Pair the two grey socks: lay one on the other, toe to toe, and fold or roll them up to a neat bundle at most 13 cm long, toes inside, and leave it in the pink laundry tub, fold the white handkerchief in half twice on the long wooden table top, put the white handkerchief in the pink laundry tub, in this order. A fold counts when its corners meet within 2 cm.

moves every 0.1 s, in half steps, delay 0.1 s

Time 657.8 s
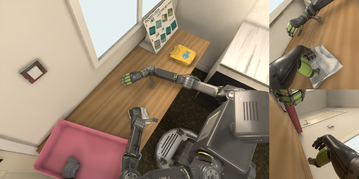C559 R481731400413550494465431437041t515519625i521575625m504575625r487575622l472577609e598719393 L505739335500600501507501400041t515482625i520425625m504426625r487424622l472423609e495660243

L534502468500540500500e502514473
L536502469501538498500
L536502471501538498500t501502500
L536502471500540500500
L536502469500540500500
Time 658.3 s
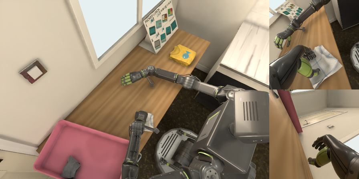C559 R481731400413550494465431437041t515519625i521575625m504575625r487575622l472577609e598719393 L514739328500600501471501404043t515483624i521425625m504425625r487424622l472423609e496664236

L536502469501538498500
L536502469501538498500m500500501
L534502470500536500500t501497499i500501500r500505500l500505500
L528502475498530499500t501491499i500503500m500501500e499506496
L522502482499524498500t501487498i499506499m500502499e499504502
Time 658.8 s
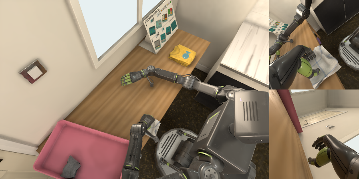C559 R481731400413550494465431437041t515519625i521575625m504575625r487575622l472577609e598719393 L522739321499600501441501419041t515481624i521425625m504426625r487427622l472425609e496669232

L514502489t501491499r500502500
L507500496t500497500i500503500m500502500r500503500l500502500
L505500497500502500500t500501501l500503500
L502500499t500503501i500500501r500503500
Lm500501501r500503500l501503500
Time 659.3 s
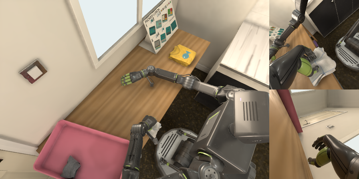C559 R481731400413550494465431437041t515519625i521575625m504575625r487575622l472577609e598719393 L524740319500600501435501424028t515472623i521430625m504429624r487432622l472430609e496669232

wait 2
Lm500501500r500501500l500501500
hold
Lt500503500i500499500m500499500r500498500l500498500
Lt500506500i500496500m500497500r500493500l500493500
Lt500508501i500494500m500495500r500490500l500490500
hold
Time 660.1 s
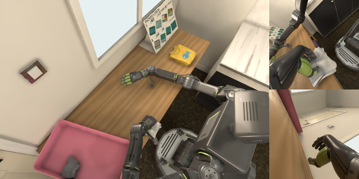C559 R481731400413550494465431437041t515519625i521575625m504575625r487575622l472577609e598719393 L524740319501600501434501425032t515476624i521430625m504429625r487432622l473430610e496669232

Lt500506501i501495501m500496501
hold
Lt500505500
L500502500500498500500i500498500m500498500
L491502510500494500500
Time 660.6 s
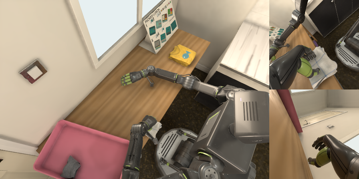C559 R481731400413550494465431437041t515519625i521575625m504575625r487575622l472577609e598719393 L524739319500600501434501424042t515481624i521424626m504425625r487424622l473422609e496669232

L479502521500488500500t500503501
L471500529500484500500i500499500m500499501
L468500532500480500500
L470502531500472500500
L476502524500464500500t499501500e500482515
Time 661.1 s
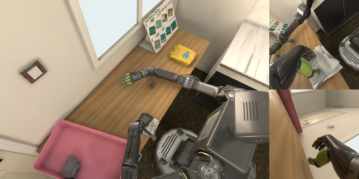C559 R481731400413550494465431437041t515519625i521575625m504575625r487575622l472577609e598719393 L518739324501600500444501417045t516484625i521423626m504424625r487424622l473422609e495669235

L485502514500460500500t499500500i500501500e502474507
L494502507501458502500t499499500e504468499
L498502501501458502500e504480499
L498502499500458500500t500499499e502500494
L498504499500458500500t500498499i499500500
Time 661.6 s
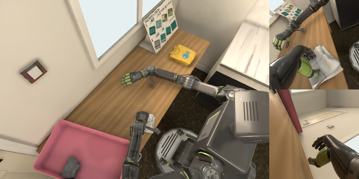C559 R481731400413550494465431437041t515519625i521575625m504575625r487575622l472577609e598719393 L515739328500600501477501403045t514484625i521424625m504424625r487424622l473422609e496662236

L498504501500458500500
L498502501500456500500t501499500
L496502499500456500500t501499500
L498502499500458500500i500501500
L498502499500458500500
